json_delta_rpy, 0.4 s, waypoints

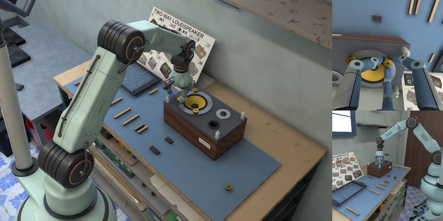R 535 91 161, 1 0 -100, 45 89 1, 27, tips 0 -21 147, 19 11 146, -19 11 147. Base. Camera -233 -644 1115, 49 52 -70, 73 -68 0

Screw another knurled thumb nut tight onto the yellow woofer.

{"arm": {"position": {"x": 1.1, "y": 0.2, "z": -1.5}, "rotation": {"roll": -0.5, "pitch": -0.1, "yaw": 55.7}, "index": {"index_x": 0.1, "index_y": 0.0, "index_z": 0.0}, "middle": {"middle_x": 0.1, "middle_y": -0.1, "middle_z": 0.0}}}
